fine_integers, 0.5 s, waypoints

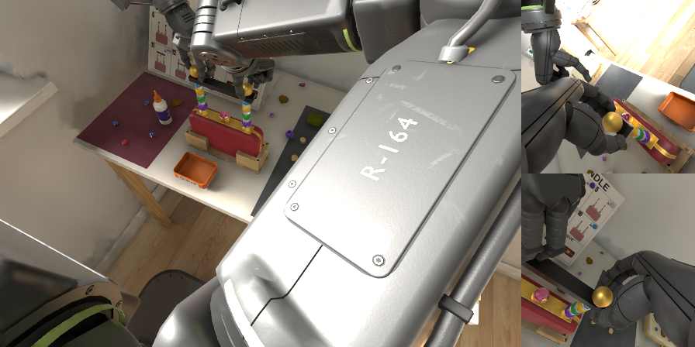R 531 -35 256, -1 0 -100, 100 -7 -1, 32, tips 13 17 104, 20 62 105, 5 62 106, -8 34 55, -18 33 49. L 531 88 256, 0 1 -100, 28 96 1, 32, tips 12 -17 104, 20 -62 106, 5 -62 105, -8 -34 55, -18 -33 48. Base. Camera 149 -219 644, 47 17 -87, 41 -91 4
53071,-3521,25636,-22958,-21335,20,3210,1289,1731,10406,2026,6212,10547,519,6190,10557,-839,3385,5529,-1844,3324,4924,53109,8799,25627,-4428,-31097,-137,3211,1240,-1705,10437,2003,-6193,10570,481,-6160,10483,-837,-3409,5510,-1818,-3310,4841,0,0,0

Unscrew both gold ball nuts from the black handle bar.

52889,-3469,25726,-24481,-19727,30,3256,1296,1712,10408,1949,6245,10548,519,6182,10560,-839,3390,5558,-1788,3325,4976,52982,8670,25642,-6670,-30682,-67,3235,1255,-1689,10437,2002,-6178,10567,482,-6165,10480,-841,-3378,5490,-1795,-3307,4914,9,-1,0
